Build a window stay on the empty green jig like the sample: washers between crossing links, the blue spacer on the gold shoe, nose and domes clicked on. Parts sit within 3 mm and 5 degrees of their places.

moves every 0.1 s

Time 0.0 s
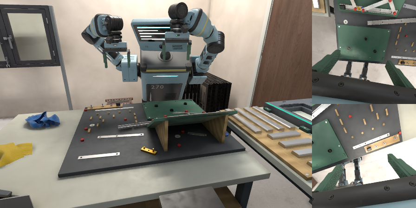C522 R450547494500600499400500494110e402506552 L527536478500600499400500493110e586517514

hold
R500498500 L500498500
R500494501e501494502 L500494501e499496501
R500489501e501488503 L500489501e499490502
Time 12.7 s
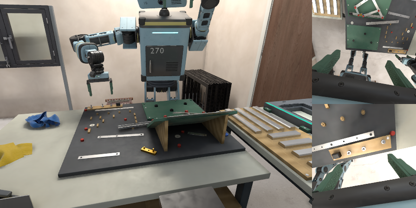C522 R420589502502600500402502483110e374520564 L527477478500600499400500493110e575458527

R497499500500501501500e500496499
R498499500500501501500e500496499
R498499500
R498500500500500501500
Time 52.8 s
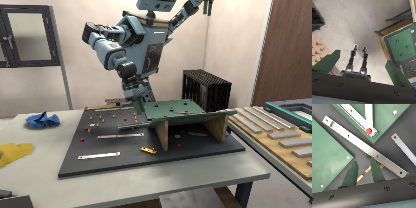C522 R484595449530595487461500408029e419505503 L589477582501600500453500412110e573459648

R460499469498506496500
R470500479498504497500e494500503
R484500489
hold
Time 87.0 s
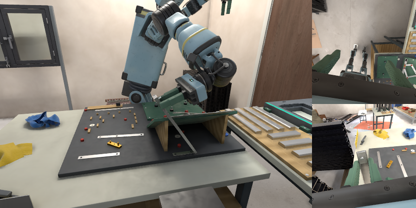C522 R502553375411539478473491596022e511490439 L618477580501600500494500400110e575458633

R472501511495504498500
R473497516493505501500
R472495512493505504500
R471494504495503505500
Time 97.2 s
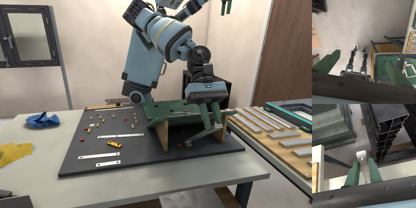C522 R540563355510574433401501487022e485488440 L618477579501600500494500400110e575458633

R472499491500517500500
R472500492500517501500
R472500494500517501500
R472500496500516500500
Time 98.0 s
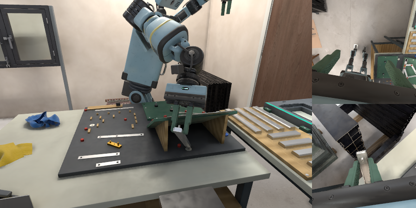C522 R515564351476574437407501536022e486488440 L618477580501600500494500400110e575458633

R471499505500517500500
R471500507500516500500
R472499508500516500500
R473499510501517500500
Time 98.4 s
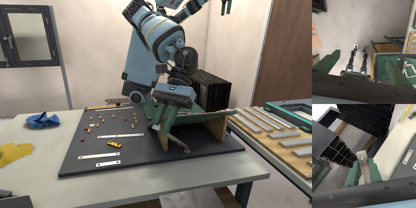C522 R503564354462574445419502558022e485486440 L618477580501600500494500400110e575458633

R473500512501517500500
R474500514500517500500
R475499516500517501500
R476499517500517501500
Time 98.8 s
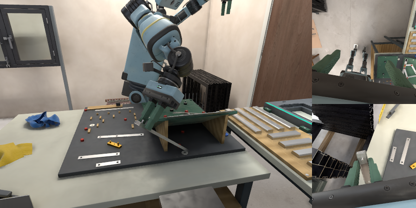C522 R491564360449574457436501577022e484485441 L618477580501600500494500400110e575458633

R477500518500517500500e494499502
R479500519500516499500
R480500521501516500500
R481499522501517500500
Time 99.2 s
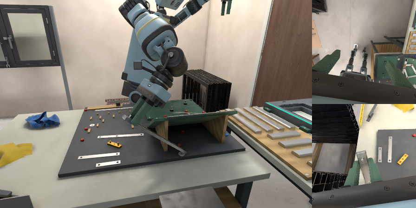C522 R482564368440574471457501590022e481484442 L618477580501600500494500400110e575458633

R483499523500517500500
R483499522500516500500
R478500514500511500500
R473500504500506500500
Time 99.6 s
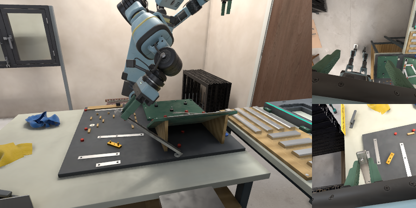C522 R474564377435574484478501598022e479482443 L618477580501600500494500400110e575458633

R469499497
R468499493
R468499492
R468499493
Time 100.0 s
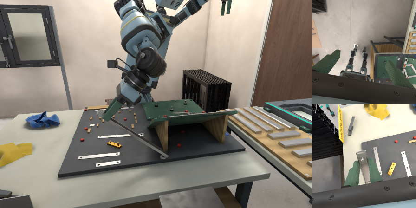C522 R460564375435574486480501598022e476481444 L618477580501600500494500400110e575458633

R467499494
R467499493
R468499493
R470500493
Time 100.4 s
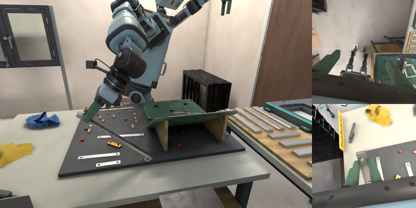C522 R446564372435574486480501598022e473483445 L618477580501600500494500400110e575458633

R476500495
R483499497
R492499498
hold
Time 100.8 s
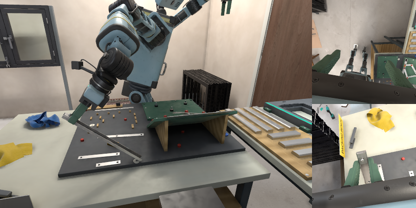C522 R438564370435574486480501598022e471485445 L618477580501600500494500400110e575458633

hold
hold
R501498501500500499490
R502496501
R503494501
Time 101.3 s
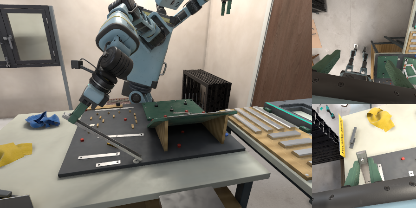C522 R438564370435575486480501598022e471484445 L618477579501600500494500400110e575458633

R506492499500499500500
R512487491500494500500
R520485482500488500500
R529489477500484501500
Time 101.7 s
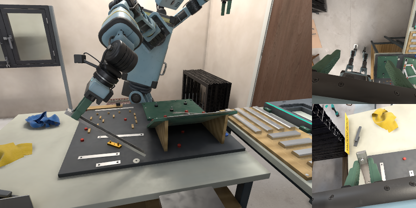C522 R443559367436574480471501596021e472482446 L618477580501600500494500400110e575458633

R537496475500482501500
R542500475500481500500
R544500476499481499500
R546499478499481499500
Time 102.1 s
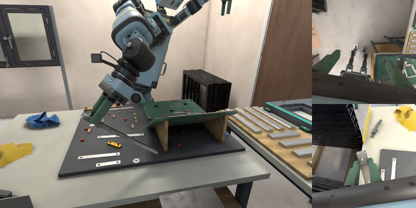C522 R460557356443574463446501584021e476483444 L618477579501600500494500400110e575458633

R548499480500481500500
R549501483500481500500
R550502486500482499500
R553503492500482499500
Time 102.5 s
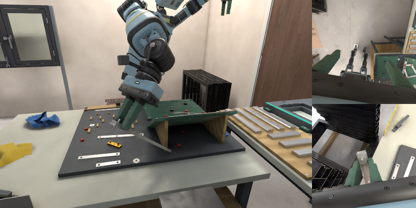C522 R479558348454573450427501568021e481485442 L618477580501600500494500400110e575458633

R552503500500483500500
R545503516500486500500
R533501529500490499500
R519499531
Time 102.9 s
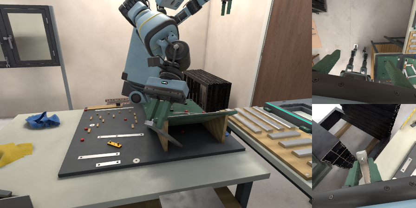C522 R501559353468573440413501549021e481482443 L618477579501600500494500400110e575458633

R509499526
R502500515501500500500
hold
hold
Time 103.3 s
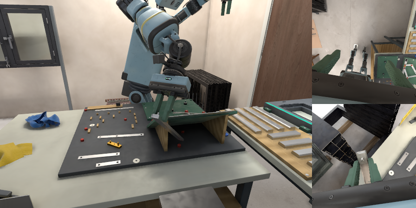C522 R503559360469573439412501547021e479478445 L618477580501600500494500400110e575458633

R500500500
R500501500500500500507
R500505500
R500510500501500500500
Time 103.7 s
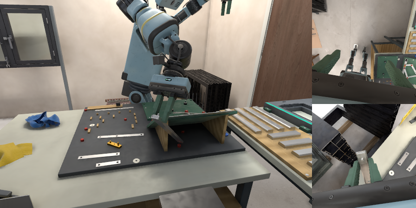C522 R503560360469573439412501547022e479479444 L618477580501600500494500400110e575458633

R500510500
R500508499
R498505496
R495503491
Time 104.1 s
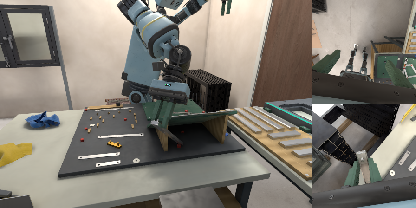C522 R503563359469574440412501547022e481481443 L618477580501600500494500400110e575458633

R489500483500501500500
R484499480501503500500
R479498489500508499500
R475499502500514500500
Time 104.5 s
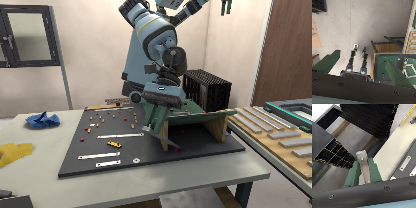C522 R496564353466574443415501552022e481484442 L618477579501600500494500400110e575458633

R473498509500517500500
R474499512500517500500
R474499513500517500500
R475500514500517500500
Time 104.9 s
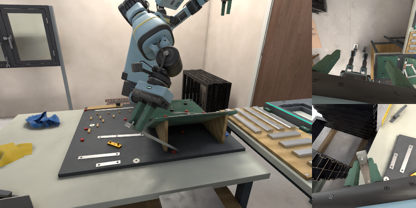C522 R485564357453574453431501572022e481483442 L618477580501600500494500400110e575458633

R477499515500517500500e495500501
R478499517500517500500
R479499519500517500500
R479500520501517500500
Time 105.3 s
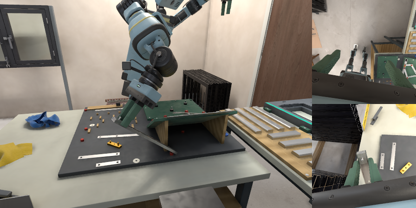C522 R475564365442574466451502587022e479482443 L618477579501600500494500400110e575458633

R481499521501517500500
R482499522500517500500
R482500519500515500500
R480500514500512500500
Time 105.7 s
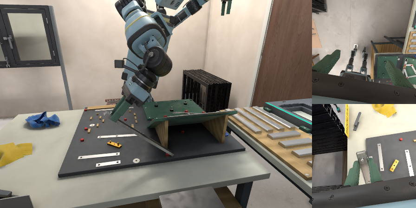C522 R468564373436575480472501596022e478481444 L618477580501600500494500400110e575458633

R474499505500507500500
R470499499500503500500
R474499505500506500500
R482500515500511500500
